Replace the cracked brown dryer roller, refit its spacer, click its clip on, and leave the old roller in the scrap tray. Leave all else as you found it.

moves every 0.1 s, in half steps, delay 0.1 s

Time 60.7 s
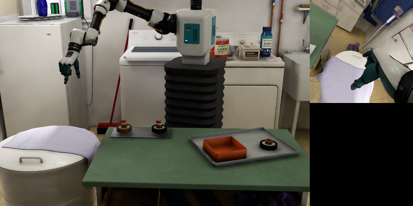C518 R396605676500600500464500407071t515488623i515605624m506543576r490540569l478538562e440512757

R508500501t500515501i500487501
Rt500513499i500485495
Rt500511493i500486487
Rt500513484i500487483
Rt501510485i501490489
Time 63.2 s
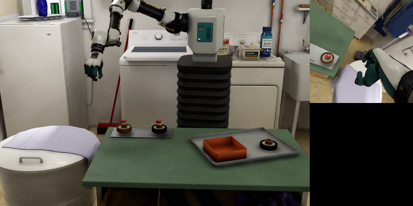C518 R430605665500600500480500402020t517522606i517572607m506544575r490540566l479539560e457513752

hold
hold
hold
R504494506
R499494508
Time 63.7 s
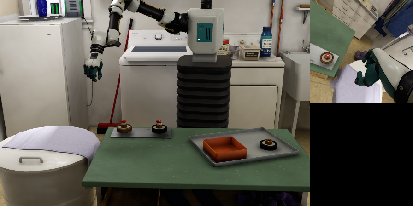C518 R429605665500600500480500402020t517522606i517572607m506544575r490540566l479539560e457513752

R493496512499502502500
R488496517
R484496522499502502500
R479494524498502504500
R478496527
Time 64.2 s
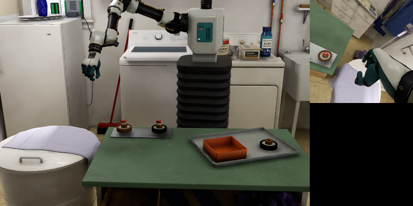C518 R425605668499600500479500402020t517522606i517572607m506544575r490540566l479539560e455515756

R474496530498504504500
R471498531498504504500
R471502533498504504500
R470506535498504504500
R471510538498506504500
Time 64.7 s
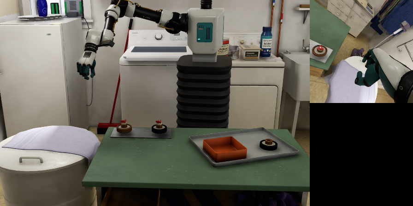C518 R417606675497600498476498403020t517522606i517572607m506544575r490540566l479539560e451522767

R471514538498506504500
R474518535498508504500
R478524532500508504500
R481528529498508504500
R485532524498508504500
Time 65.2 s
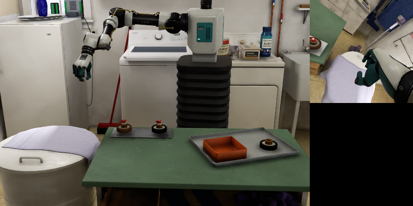C518 R410611683494600498471496405020t517522606i517572607m506544575r490540566l479539560e447539779

R491536520499508502500e506592531
R497538516501508503500e512598523
R505542509499508502500e516606513
R511542500499510502500
R518544494499510502500
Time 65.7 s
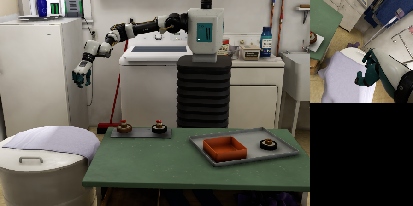C518 R408622686492600497463494407020t517522606i517572607m506544575r490540566l479539560e450567786

R523542486499510502500
R531540478499510502500
R539536471500510500500
R544532462501508498500
R550528458501508498500
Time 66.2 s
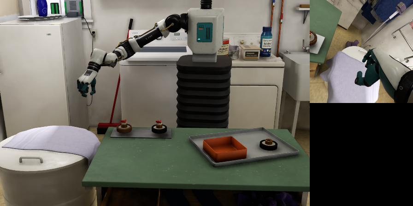C518 R416632681492600498456494411020t517522606i517572607m506544575r490540566l479539560e460592779

R554522454499508497500
R559516453499508497500
R562510450501508498500
R565504449501506498500
R568496448502506496500
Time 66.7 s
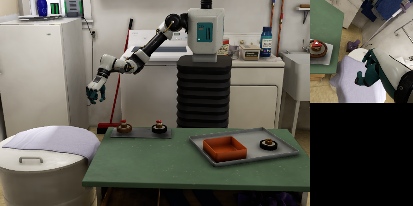C518 R430637669494600498450495414020t517522606i517572607m506544575r490540566l479539560e474608763

R567492450502506496500
R566488452
R564484456501504498500
R562480461502504496500
R559480464
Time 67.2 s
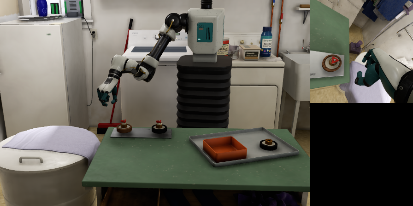C518 R446634657497600499446498416020t517522606i517572607m506544575r490540566l479539560e489614747

R555480469500502496500
R551478472
R544478478501502498500
R538480481501502498500
R532484485501502498500
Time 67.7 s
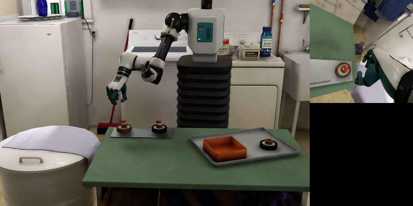C518 R456630650499600500445499417020t517522606i517572607m506544575r490540566l479539560e497615739

R524486489
R516490494
R510492498
hold
hold
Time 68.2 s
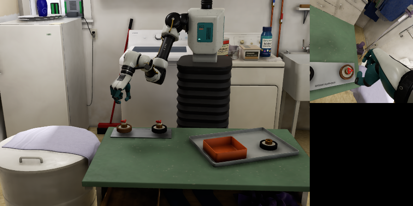C518 R460628648500600500444500417020t517522606i517572607m506544575r490540566l479539560e502615735

hold
hold
hold
R503494503
R505492504
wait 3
R502512501
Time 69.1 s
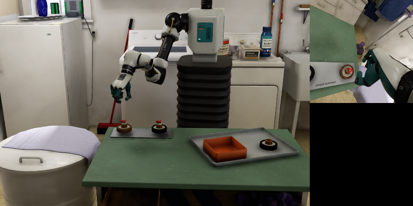C518 R461628648500600500444500417020t517522606i517572607m506544575r490540566l479539560e502615735

R504532502
R504562502501500498500
R504582502
R504590502
R504582502t500505500i500495500
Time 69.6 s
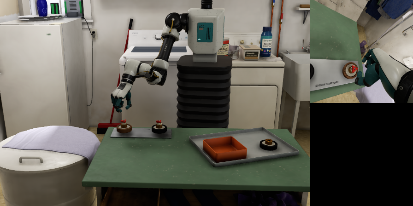C518 R461644648501600501444501417020t517522606i517572607m506544575r490540566l479539560e504618739

R504560502
R504536502i500495500
R502514501t500502500i500495500
Ri500495500
Rt500497500i500498500
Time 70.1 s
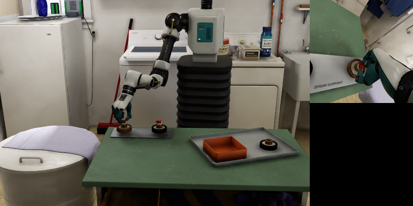C518 R461653648501600500444501417013t517526606i517565608m506543574r490540566l479539560e506619741

Rt500501499i500498499m500500499r500500499l500500499
Rt500505498i501495497m500500497r500500497l500500497
R503496503t501508497i502492496
Rm500500497r500500497l501500497
Rt501508497i502490496m500500497r500500497l501500497
Ri501490496m500500497r500500497
Rm500500497r500500497l500500498
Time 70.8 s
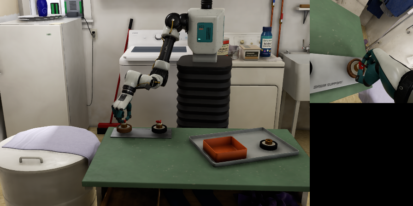C518 R461653648501600500444501417010t518528606i518565608m506544570r491540562l479539555e506619741

R502492501m500500497r500500497l500500498
R502490501
R502486501i502489495m500500497r499501498l500501498
hold
hold
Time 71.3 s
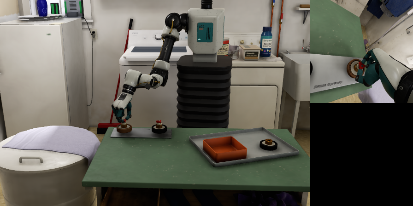C518 R461652648501600500444501417010t518528606i518564608m506544566r491540558l479540553e506619741

Rm500501498r500501499l500501499
hold
hold
R509480504t499507497i502491496r500502499l500501499
R521468507t499506497
R555472515i501491496
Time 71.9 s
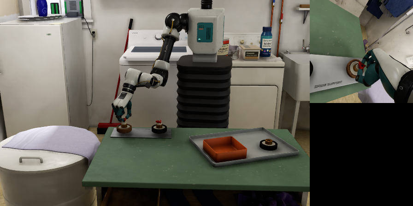C518 R462649649501600500444500417011t518529606i518565608m506545563r490542556l478542551e506619741

R586490523i501492496
R597524528t499505498
R589552525
R562574518i501492497
R535578510
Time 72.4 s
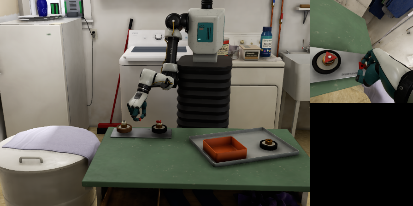C518 R482656654500600500444500417011t517528607i518564608m506545563r490543556l478542551e523625747

R515562506
R506538502t500503498i501494497
R504516500t500501499i500498499
Rt500499500i500501500
Rt500496500i500503500
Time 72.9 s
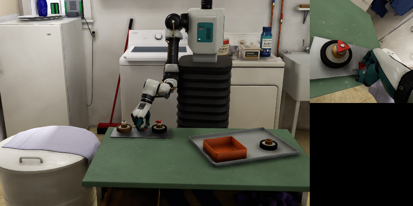C518 R484666654501600500444501417011t517528606i517565608m506545563r490543556l478542551e525626749

Rt499494502i499505500
Rt499494500i499506499m500499505r500500503l500498504
Rt500498499i500503499m500498507r500499504l500499503
Rm500499508r500498507l501498506
Rm500500506r500499504l500499503
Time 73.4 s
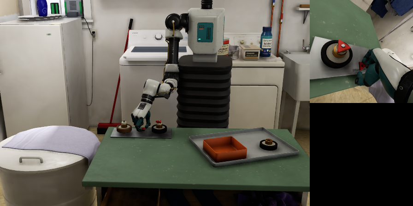C518 R484666654501600500444501417020t517522606i517571607m506543569r490542559l478541554e525626749

Rt500501500m500501504r500501503l500500503
Rr500500502l500500502
Rm500500501
Rm500500501
Rr500499501l501500501
R502490501i500499500r500499502
R502480501
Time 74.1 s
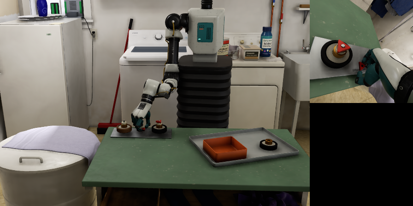C518 R484666654501600500444501417019t517523606i517571607m506544574r490540565l479539559e525626749

R496458498
R486436496
R465422490
R442424484
R422440478
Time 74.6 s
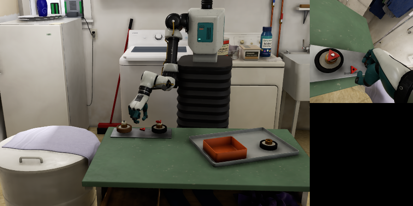C518 R477652653501600500444500417018t517523606i517570607m506544574r490540566l479540559e518624745

R411456475
R422478478
R446496484
R473506493
R492504499
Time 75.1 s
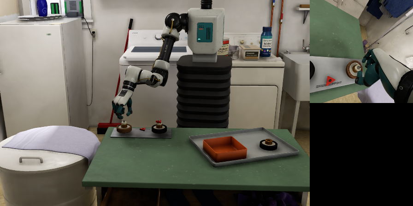C518 R461648648501600501444501417018t517523606i517570607m506544574r490540566l479540559e505618739

hold
hold
hold
R501514503
R501530503t500505500i500495500
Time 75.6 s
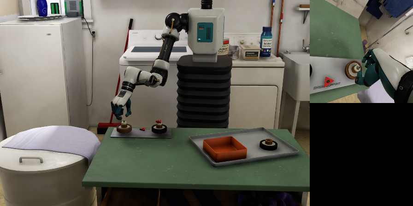C518 R460649648501600500444500417018t517523606i517570607m506544574r490540566l479540559e505618739

R503534503
R504526502i500495500
R504514502i501495500
Rt501501500i501495500
Rt501502500i500501500
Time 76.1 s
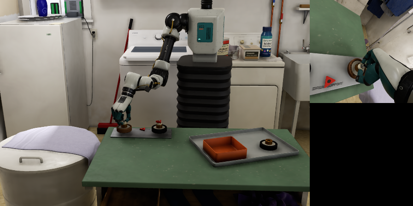C518 R461655648501600500444501417010t517528606i518564608m506544574r490540566l479540559e506619740

Rt500500499i500499499
Rt500502499i501496498m500500498r500501498l500500499
Rt500504498i501493497m500500497r500500497l500500497
Rm500500497
R502488501t500505498i501493497m500500497r500500497l501500498
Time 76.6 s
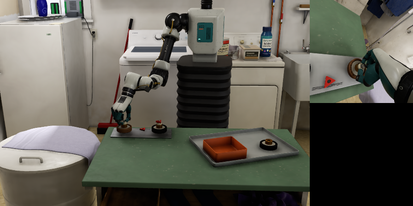C518 R461655648501600500444501417009t518530606i518563607m506544572r490540564l479540557e506619740

R504474502m500500497r500500497l501501498
R510458498t500504499m500500497l500501498
R525448491i501492497m500500497r500500497l500500498
R547464481m500500497l500500498
R572494468m500500497r500500497l500501498
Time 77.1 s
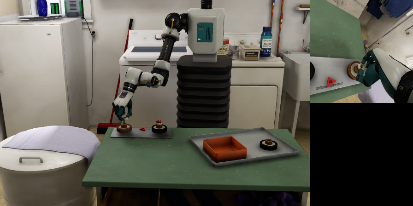C518 R463648646501600500444500417008t518530606i518563608m506544567r491540560l479540554e506619739

R584530462
R581552463m500501497r499501498l500501498
R565566471
R545568482
R525558493r500502499
